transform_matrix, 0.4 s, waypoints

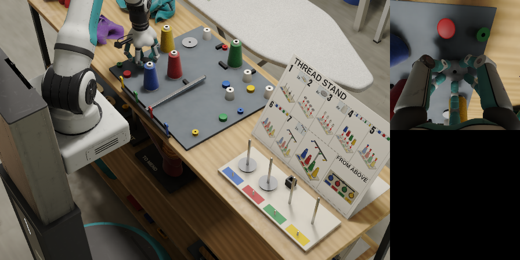R 480 325 872, 0 0 -100, 78 62 0, 41, tips 0 -27 145, 28 -11 146, 16 23 145, -18 24 146, -28 -9 146. Base. Camera -341 -1071 2259, 41 54 -74, 80 -60 0
matrix: -0.620 0.785 0.000 0.480 0.785 0.620 -0.002 0.325 -0.001 -0.001 -1.000 0.872; gripper: 0.041; thumb: 0.000 -0.027 0.145; index: 0.028 -0.011 0.146; middle: 0.016 0.023 0.145; ring: -0.018 0.024 0.146; little: -0.028 -0.009 0.146
base: 0.000 0.000 0.000

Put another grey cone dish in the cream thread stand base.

matrix: -0.613 0.790 -0.005 0.480 0.790 0.613 -0.001 0.325 0.002 -0.004 -1.000 0.879; gripper: 0.026; thumb: 0.000 -0.020 0.143; index: 0.016 -0.006 0.141; middle: 0.010 0.014 0.140; ring: -0.010 0.014 0.141; little: -0.017 -0.006 0.141
base: 0.000 -0.001 0.000
